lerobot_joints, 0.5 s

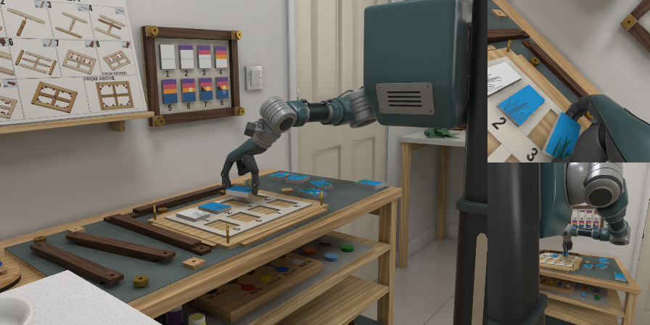R joints 61 25 -84 111 27 -82 75, 494 63 63, 1 1 -100, 98 18 1, 66, tips 15 6 125, 23 87 125, 7 87 126, -10 42 56, -22 42 51. Torso joints 700. Base. Camera -322 891 357, 68 -70 -19, -72 -69 -4
{"j1.pos": 61.3, "j2.pos": 24.6, "j3.pos": -84.2, "j4.pos": 110.9, "j5.pos": 27.2, "j6.pos": -82.1, "j7.pos": 75.4, "grip.pos": 68, "thumb_x.pos": 14.9, "thumb_y.pos": 6.1, "thumb_z.pos": 124.6, "index_x.pos": 23.4, "index_y.pos": 86.6, "index_z.pos": 125.3, "middle_x.pos": 6.6, "middle_y.pos": 86.7, "middle_z.pos": 125.5, "ring_x.pos": -9.8, "ring_y.pos": 42.2, "ring_z.pos": 56.1, "little_x.pos": -22.2, "little_y.pos": 42.2, "little_z.pos": 50.7, "t1.pos": 700.4, "forward.pos": 0.0, "left.pos": 0.0, "turn_left.pos": 0.0}

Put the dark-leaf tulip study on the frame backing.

{"j1.pos": 59.7, "j2.pos": 17.3, "j3.pos": -84.9, "j4.pos": 104.9, "j5.pos": 23.6, "j6.pos": -89.5, "j7.pos": 84.4, "grip.pos": 53, "thumb_x.pos": 15.9, "thumb_y.pos": 19.1, "thumb_z.pos": 124.4, "index_x.pos": 22.8, "index_y.pos": 80.3, "index_z.pos": 125.3, "middle_x.pos": 6.5, "middle_y.pos": 80.5, "middle_z.pos": 125.0, "ring_x.pos": -9.8, "ring_y.pos": 42.4, "ring_z.pos": 56.0, "little_x.pos": -21.9, "little_y.pos": 42.3, "little_z.pos": 50.6, "t1.pos": 701.9, "forward.pos": 0.2, "left.pos": -0.1, "turn_left.pos": 0.0}
